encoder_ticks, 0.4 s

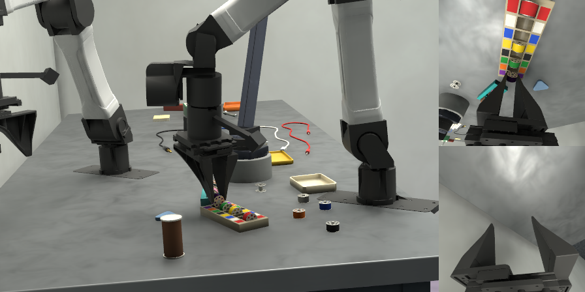R joints 12 24 75 81 90 11, 388 -220 921, 0 0 -100, -2 100 0, 75. L joints 52 4 119 54 82 -63, 236 95 834, -8 -13 -99, 90 -44 -2, 20. Camera 1172 770 1137, -80 -57 -19, -57 82 -6
2187,2324,2901,2965,3070,2173,75,2644,2096,3405,2658,2979,1328,20

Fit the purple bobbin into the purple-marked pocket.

2187,2324,2901,2965,3070,2173,75,2644,2108,3405,2658,2979,1328,16
